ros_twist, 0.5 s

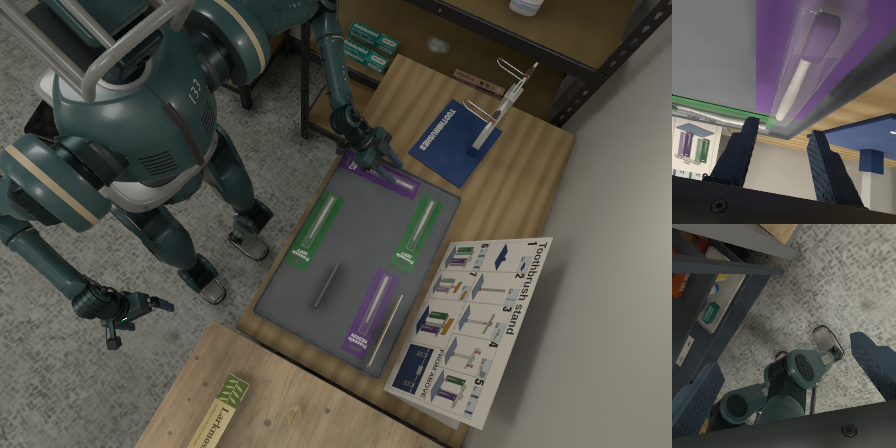R 165 -310 756, 26 19 -94, -45 -84 -30, 110. L 429 379 900, 75 17 -64, -22 97 0, 43. Base. Camera 596 -206 2002, -16 31 -94, 78 62 7

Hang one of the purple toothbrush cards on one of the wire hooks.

right_twist: {linear: {x: 0.000, y: 0.000, z: 0.000}, angular: {x: 0.00, y: 0.00, z: 0.00}}
right_gripper: {position: 0.110}
left_twist: {linear: {x: 0.002, y: -0.001, z: -0.044}, angular: {x: -0.01, y: -0.01, z: 0.00}}
left_gripper: {position: 0.040}
cmd_vel: {linear: {x: 0.000, y: 0.000}, angular: {z: 0.000}}
